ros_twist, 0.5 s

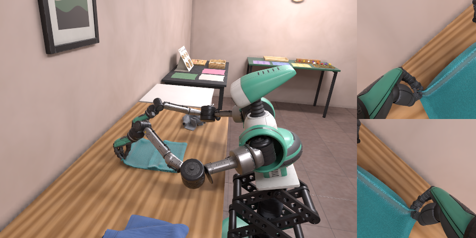R 746 -107 850, 6 2 -100, 99 15 7, 0, tips 15 38 125, 24 53 126, 8 53 126, -10 42 56, -22 41 51. L 733 146 850, 6 1 -100, -100 5 -6, 0, tips 16 -38 125, 26 -51 126, 8 -51 126, -10 -43 56, -22 -42 51. Base. Camera 246 1204 1540, 18 -90 -39, -98 -21 3

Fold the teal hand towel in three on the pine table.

right_twist: {linear: {x: -0.021, y: -0.001, z: 0.031}, angular: {x: 0.02, y: -0.17, z: 0.03}}
right_gripper: {position: 0.000}
right_thumb: {thumb_x: 0.000, thumb_y: 0.000, thumb_z: 0.000}
right_index: {index_x: 0.000, index_y: 0.000, index_z: 0.000}
right_middle: {middle_x: 0.000, middle_y: 0.000, middle_z: 0.000}
right_ring: {ring_x: -0.002, ring_y: 0.001, ring_z: -0.001}
right_little: {little_x: -0.001, little_y: 0.002, little_z: -0.001}
left_twist: {linear: {x: -0.020, y: -0.002, z: 0.033}, angular: {x: -0.01, y: -0.18, z: -0.02}}
left_gripper: {position: 0.000}
left_thumb: {thumb_x: 0.000, thumb_y: 0.000, thumb_z: 0.000}
left_index: {index_x: 0.000, index_y: 0.000, index_z: 0.000}
left_middle: {middle_x: 0.000, middle_y: 0.000, middle_z: 0.000}
left_ring: {ring_x: 0.000, ring_y: 0.000, ring_z: 0.000}
left_little: {little_x: 0.000, little_y: 0.000, little_z: 0.000}
cmd_vel: {linear: {x: 0.000, y: 0.000}, angular: {z: 0.000}}
